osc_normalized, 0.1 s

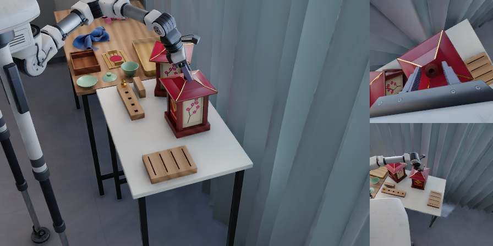R 695 -355 251, 30 -27 -92, -66 -75 1, 52. Camera -260 -1274 1090, 55 54 -63, 71 -71 1

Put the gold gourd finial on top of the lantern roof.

[0.000, 0.000, 0.000, 0.000, 0.000, 0.000, 0.03]
